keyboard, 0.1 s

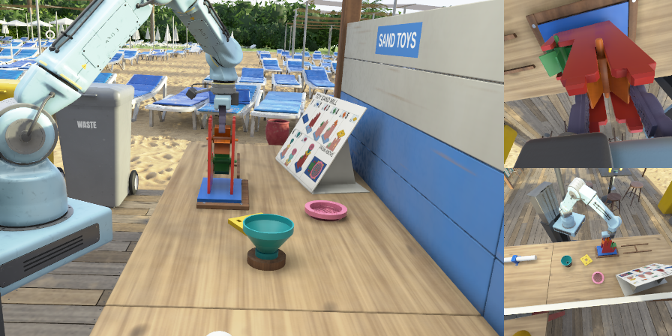R -72 231 1275, 1 100 0, 3 0 -100, 43. Base. Camera 439, 1 27 96, 100 -4 0

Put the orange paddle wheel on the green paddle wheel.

> z10
